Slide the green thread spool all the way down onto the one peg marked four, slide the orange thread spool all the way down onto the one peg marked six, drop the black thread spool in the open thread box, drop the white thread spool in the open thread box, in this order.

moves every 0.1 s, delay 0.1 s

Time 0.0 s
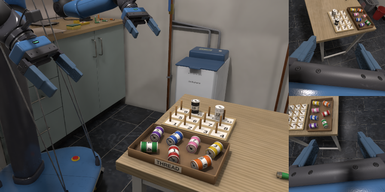C524 R459560392571565474467499406094e391532482 L506551504548554431419497441094e407532579

hold
B502500500
B506499500
B513498500
B519497500
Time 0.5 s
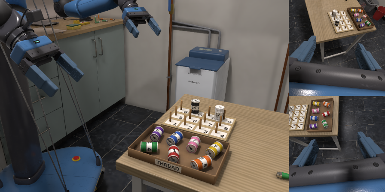C524 R460559392571565474467499406094e392532482 L508551504548554431419497441094e408532579

B525496500
B529495500
B533495500
B535495500
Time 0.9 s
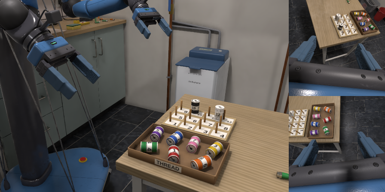C524 R472560389571565474467499406094e402532479 L520551501548554431419497441094e418532576

B537495500
B538494500
B538494500
B536495500
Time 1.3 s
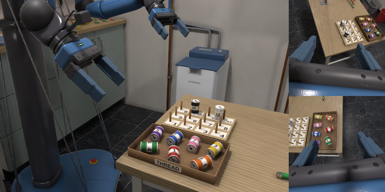C524 R490560385571565474467499406094e423532474 L538551497548554431419497441094e438532571

B534495500
B531495500
B526496501
B520497501
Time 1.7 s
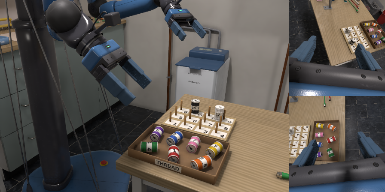C524 R503560381571566474467499406094e433532472 L551551494548554431419497441094e449532569

B515498500
B509499499
hold
hold
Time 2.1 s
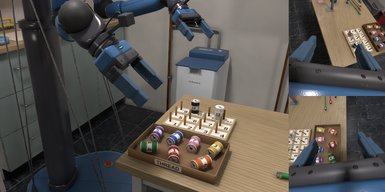C524 R508560380571566474467499406094e440532470 L556551492548554431419497441094e456532567

R498499501500500502460
R500501502501499505460
R503503504502498510460
R504505505503497513500
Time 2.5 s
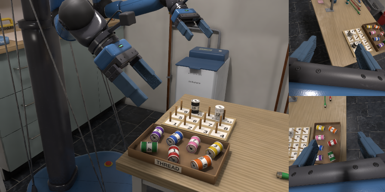C524 R508560381566571476468498405089e440532468 L555551493548554431419497441094e456532567

R503507506504497516460
R501507507504497517473
R501508508504497517500
R501510507504496517500
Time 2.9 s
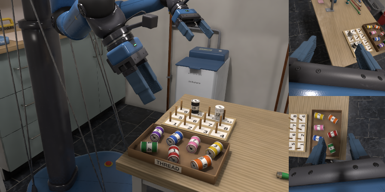C524 R509564384547587483474496404047e443532462 L556551492548554431419497441094e456532567

R501512507504496518500
R502514507504497518500
R502515507504497517500
R501516507504497517500
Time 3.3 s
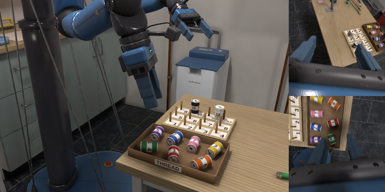C524 R510570387523597490480495402047e449532454 L556551492548554431419497441094e456532567

R501518507503496518500
R501519506503496518500
R501520506504497517500
R501521507504497517500
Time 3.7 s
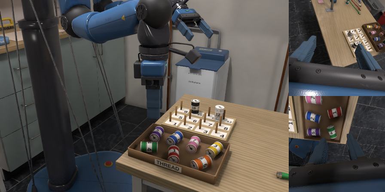C524 R510579390496600496487496401047e456531448 L556551492548554431419497441094e456532567

R501523507504497517500
R502524506504497517500
R501523506503497516500
R501521506503497514500
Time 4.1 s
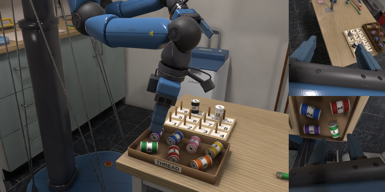C524 R511588393473596501492498400047e464528444 L556551492548554431419497441094e456532567

R501516504502498510500
R501510502501499506500
R500505502
hold
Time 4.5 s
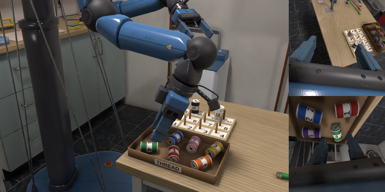C524 R511595394459591502494500400047e472525440 L556551492548554431419497441094e456532567

R499499500500499500500
hold
hold
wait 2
R498504500501501503495
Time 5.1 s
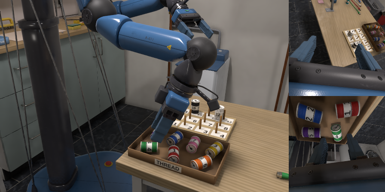C524 R511595394459591502495500400047e472525440 L556551492548554431419497441094e456532567

R497509500501502507500
R497513500500501507500
R498516500500500505500
R498516500
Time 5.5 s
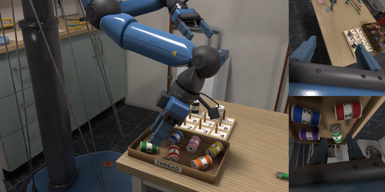C524 R510599394451587503494500400042e478522437 L556551492548554431419497441094e456532567

R500514500
R500510500500500500500
R500505500
R500502500
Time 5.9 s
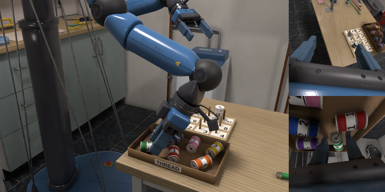C524 R509605394450587503493500400042e480520435 L556551492548554431419497441094e456532567

hold
R500500500
R500500500500500500460
R500500500500500500460
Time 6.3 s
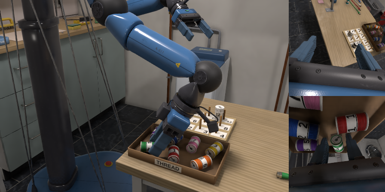C524 R509605394450587503493500400042e480520435 L556551492548554431419497441094e456532567

R500500500500500500460
R500500500500500500468
hold
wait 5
R501495501500500499500
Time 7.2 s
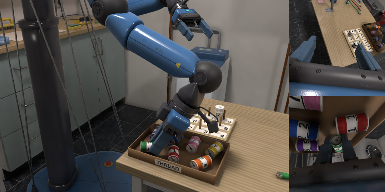C524 R510605394450587503493500400027e480520435 L556551492548554431419497441094e456532567

R502491501500500497500
R505486503500500494500
R509482505500500491500
R514482507500499487500
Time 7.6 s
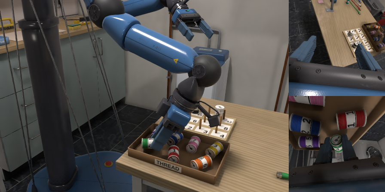C524 R511602395455589503493500400027e476523437 L556551492548554431419497441094e456532567

R517483508500499484500
R519484508500499482500
R519486508500499482500
R519488508500499482500
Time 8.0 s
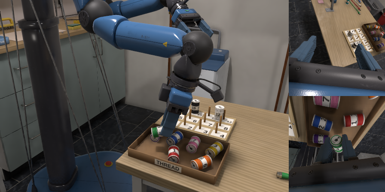C524 R519593398480598502496502400027e466528445 L556551492548554431419497441094e456532567

R520489508500499482500
R520489508500500481500
R520490508500500481500
R519491508499499482500
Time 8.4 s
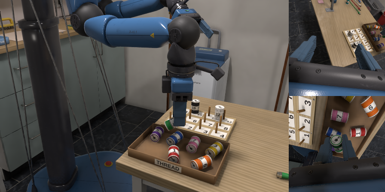C524 R528588402508600502497502400027e459530450 L556551492548554431419497441094e456532567

R519491507499499482500
R520492508500499481500
R520492508500499481500
R519493508500499482500
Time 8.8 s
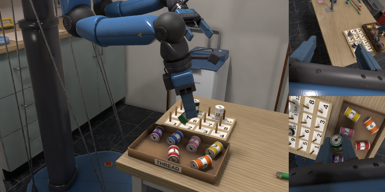C524 R536585405532595502499502400027e454531453 L556551492548554431419497441094e456532567

R519493508500499482500
R519494508499499481500
R518495508499499481500
R518496508500499481500
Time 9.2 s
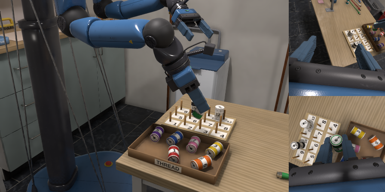C524 R545582409557582502501502400027e449532457 L556551492548554431419497441094e456532567

R518498509500499481500
R518500509499499482500
R517502508499499483500
R513506506500499486500
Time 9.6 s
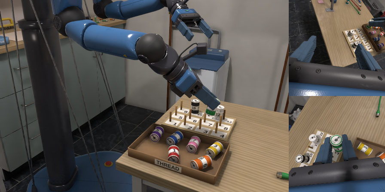C524 R553581413578563503503501400027e445532460 L556551492548554431419497441094e456532567

R509509504500499490500
R505509502500500495500
R501507501500500498500
R500504501
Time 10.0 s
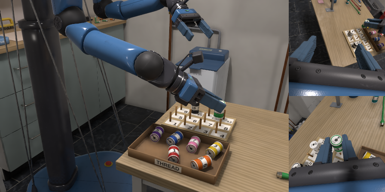C524 R557584414586550503504500400027e446532459 L556551492548554431419497441094e456532567

hold
hold
hold
R499502500
R498505501500500501500
